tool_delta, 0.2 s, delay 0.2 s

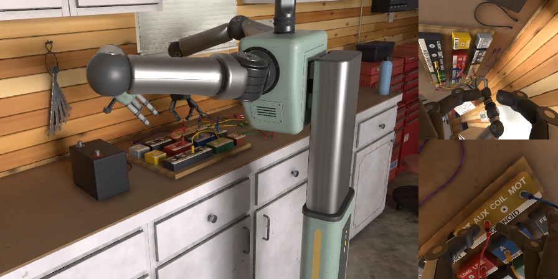R -131 538 1828, 5 100 2, 98 -5 18, 22, tips 0 -21 144, 23 88 140, 0 19 146, -23 89 139. L -289 368 1421, 0 64 77, -82 -44 36, 21, tips 0 20 128, 23 -102 129, 0 -18 130, -23 -102 129. Base. Camera 658, -1 33 94, 100 2 0

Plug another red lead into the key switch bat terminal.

R522503435500500500501t500500501i500514490m500501500r500513491 L500500500500500500499t500500500i500500500m500500500r500500501 B500500500
